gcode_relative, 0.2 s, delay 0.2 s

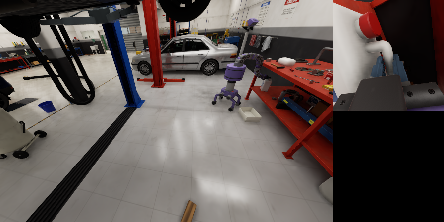R 517 526 630, 76 61 -25, 31 1 95, 21. Base. Camera 892 -2541 1580, -64 50 -58, 65 76 -7

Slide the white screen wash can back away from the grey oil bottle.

G91 G1 X-8.5 Y5.3 Z-0.9 A0.0 B0.0 C0.0 S0.5
